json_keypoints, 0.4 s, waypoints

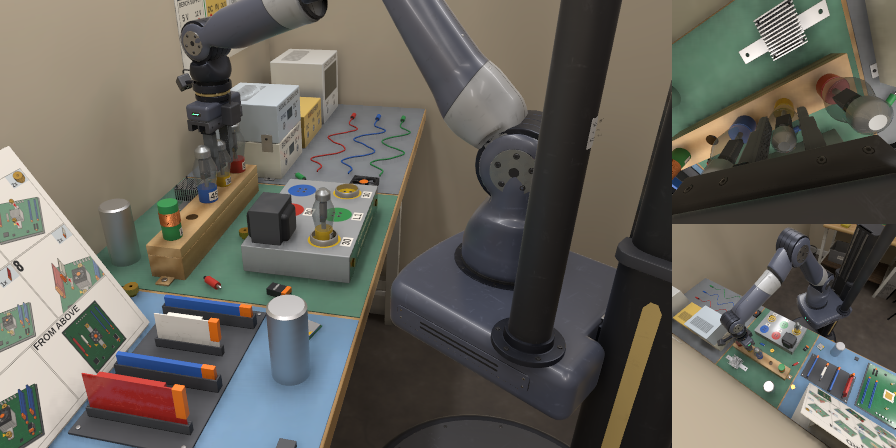R 589 170 111, 1 0 -100, 39 -92 0, 36. Base. Camera -297 705 517, 64 -60 -48, -69 -72 -2
{"arm": {"points": [588.5, 169.4, 231.1, 578.4, 195.1, 111.1, 600.2, 143.9, 111.2]}, "base": [0.0, 0.0, 0.000]}

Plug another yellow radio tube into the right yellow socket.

{"arm": {"points": [589.0, 169.3, 271.1, 585.3, 178.7, 151.1, 593.3, 160.4, 151.1]}, "base": [-0.5, -0.5, 0.000]}
